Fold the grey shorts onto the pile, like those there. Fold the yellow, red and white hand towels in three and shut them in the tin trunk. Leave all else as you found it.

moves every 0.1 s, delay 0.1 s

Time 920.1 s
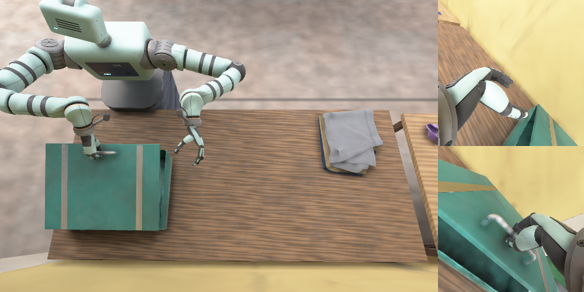C570 R381721322500600500499500400000t511542601i518542604m502539602e307669357 L467705313442535426418476552063t513498605i518423605m503422605e514713411

R498510505
R499510505
R499510505
R499510504
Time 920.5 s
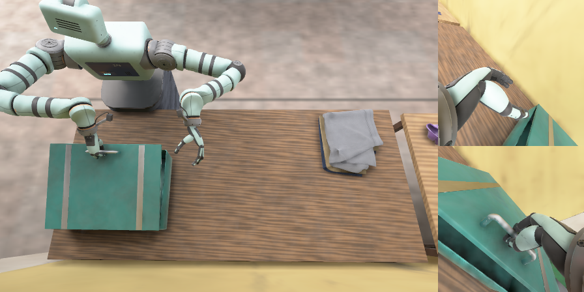C570 R381726324500600500499500400000t511542601i518542604m502539602e307671356 L467705313442535426418476552063t513498605i518423605m503422605e514713411

R499511504
R498511504
R498511504
R499510503
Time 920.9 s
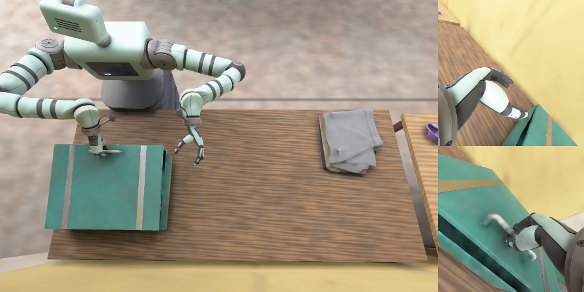C570 R381732326500600500499500400000t511542601i518542604m502539602e307673355 L467705313442535426418476552063t513498605i518423605m503422605e514713411

R499510503
R498510503
R499510502
R499509502
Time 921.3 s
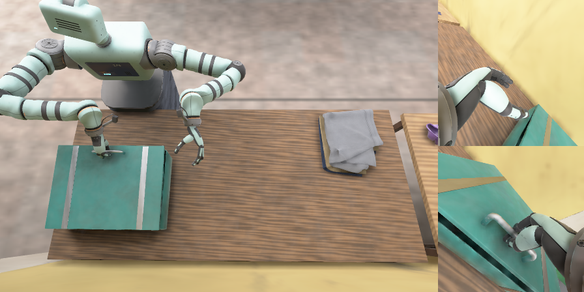C570 R381737327500600500499500400000t511542601i518542604m502539602e308676354 L467705313442535426418476552063t513498605i518423605m503422605e514713411

R499507501t508525484
R499504500
R499501500t506523486i498482490
hold
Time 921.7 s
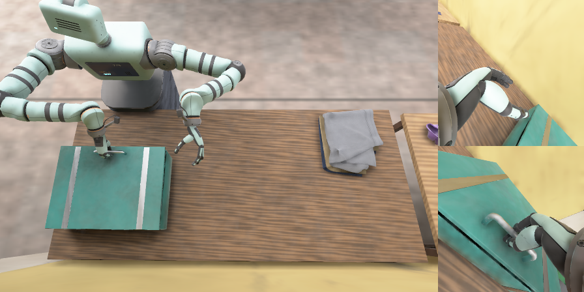C570 R381740328500600500499500400000t511543601i518541604m502539602e308677353 L467705313442535426418476552063t513498605i518423605m503422605e514713411

hold
Rt506524485
hold
R499499499
hold
R499500500
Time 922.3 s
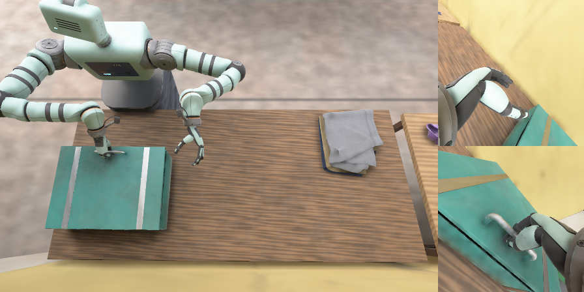C570 R381740328500600500499500400000t511543601i518540604m502539602e308678353 L467705313442535426418476552063t513498605i518423605m503422605e514713411

R499501500
R499501500
R499500500
R499501500
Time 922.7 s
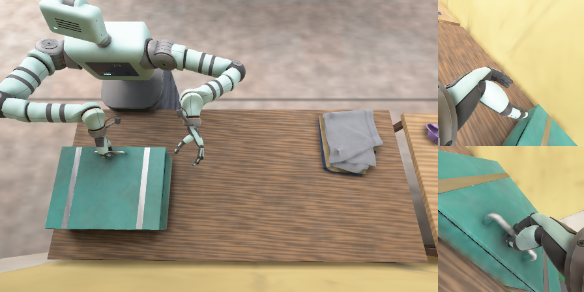C570 R381741328500600500499500400000t511543601i518540604m502539602e308678353 L467705312442535426418476552063t513498605i518423605m503422605e514713411

R499501500
R499501499
R499501499
R499501500
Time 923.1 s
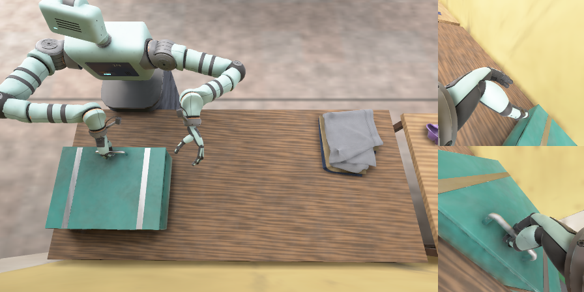C570 R381743328500600500499500400000t511543601i518540604m502539602e308679353 L467705313442535426418476552063t513498605i518423605m503422605e514713411

R499501499
R499501499
R499500499
R499501499
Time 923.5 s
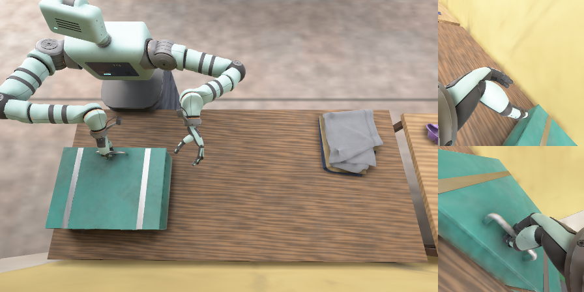C570 R381744329500600500499500400000t511543601i518540604m502539602e309680352 L467705313442535426418476552063t513498605i518423605m503422605e514713411

R499501499
R499501499
R499501499
R499502500
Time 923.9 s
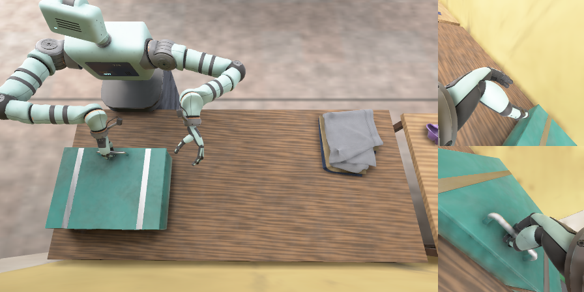C570 R381745329500600500499500400000t511543601i518540603m502540602e309681352 L467705313442535426418476552063t513498605i518423605m503422605e514713411

R499503500
R499499500
hold
hold
hold
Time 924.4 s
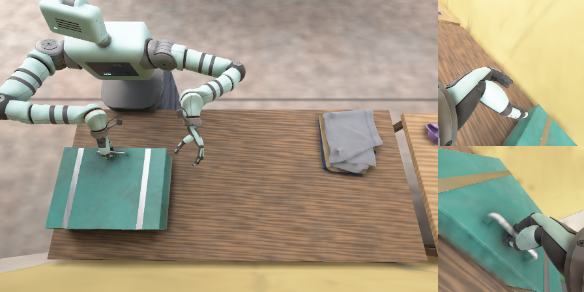C570 R381745329500600500499500400000t511543601i518540603m502540602e309681352 L467705312442535426418476552063t513498605i518423605m503422605e514713411

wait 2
Rt504515492i499490495m501496498
R499498499t501503499i500498499m500499500
Rt500499500i500501500m500501500
R499497499t501499500i502501500m500501500
R499497500t501498500i501501500m500502500
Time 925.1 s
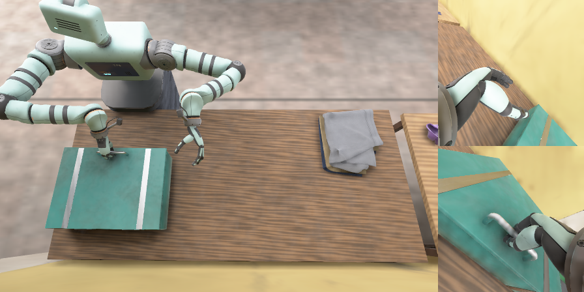C570 R381745329500600500499500400000t510542601i517541604m502540603e309681352 L467705313442535426418476552063t513498605i518423605m503422605e514713411

Rt500497500i500501499m499503500
Rt500489502i500507500m499509501
Rt501477503i500513501m499515502
Rt502466503i501518502m500520503
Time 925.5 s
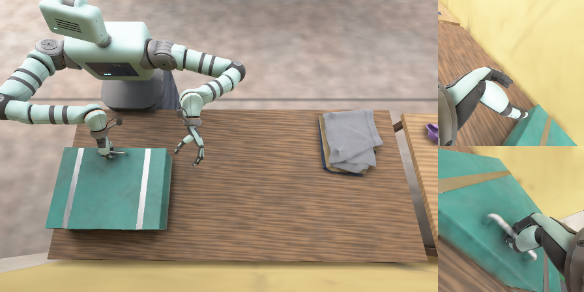C570 R381745328500600500499500400000t511538601i518547604m501545603e309680352 L467705312442535426418476552063t513498605i518423605m503422605e514713411

R499498501t502476502i500518501m501516502
Rt501488500i499512500m502513501
Rt500497500i499507499
Ri499503500
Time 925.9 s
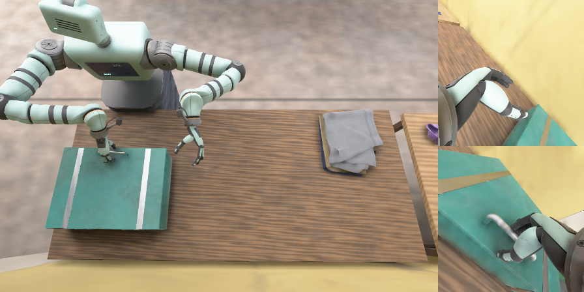C570 R381744328500600500499500400042t513511604i518566605m502565605e309680352 L467705312442535426418476552063t513498605i518423605m503422605e514713411

hold
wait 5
R500499500
hold
R499498501
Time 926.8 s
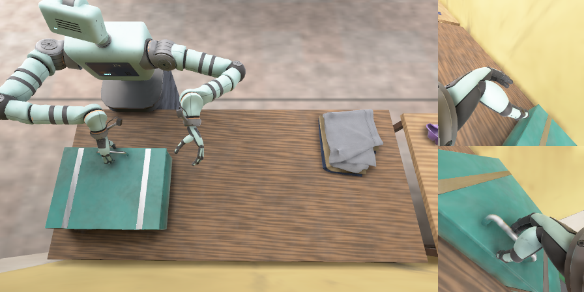C570 R381744328500600501499501400044t513511604i518568605m503567605e309680352 L467705312442535426418476552063t513498605i518423605m503422605e514713411

hold
hold
R499493501t500495500i500505500m500506500
R499486501t500489500i500511500m500511500
R499481502t500484500i500516500m500516500
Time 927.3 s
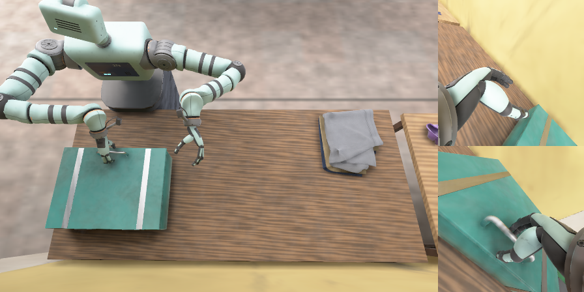C570 R381742328500600500499500400053t513507604i518572606m503572605e308678353 L467705312442535426418476552063t513498605i518423605m503422605e514713411

R499478503499500500500t500483499i500516499m501518500
R499477503
R499478503500499500500i500505499
R498480503499498500500m500502500
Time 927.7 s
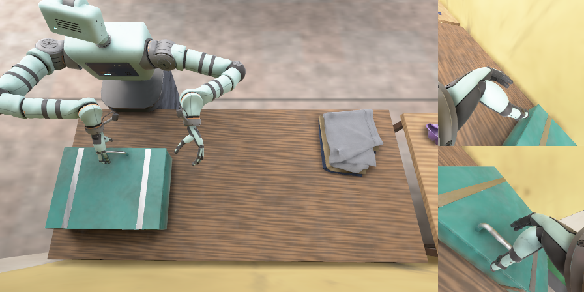C570 R381734329500600500499500400081t513491604i518588605m504589605e308674355 L467705312442535426418476552063t513498605i518423605m503422605e514713411

R496480504498498500500
R493480507498498500500
R490481509498498500500
R487482510497498500500
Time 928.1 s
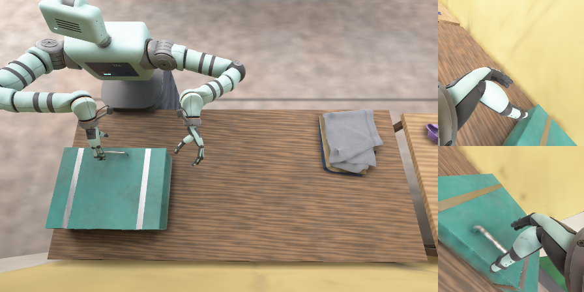C570 R379725331500600497503497400081t513490603i518588605m504590605e304668358 L467705312442535426418476552063t513498605i518423605m503422605e514713411

R485482511497498500500
R485483512498498500500
R484485513498497500500
R484486512498497500500
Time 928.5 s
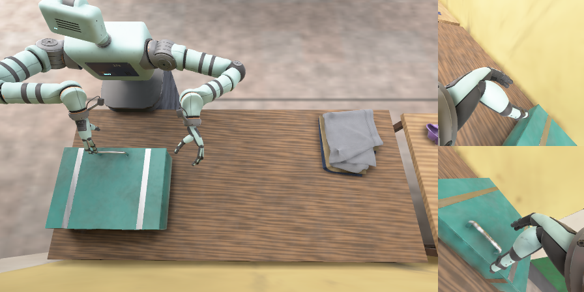C570 R373718335500600493506493400081t513490603i518588605m504590605e298664362 L467705312442535426418476552063t513498605i518423605m503422605e514713411

R484487511498498500500
R484488511498497500500
R484489511498497500500
R483490511498497500500
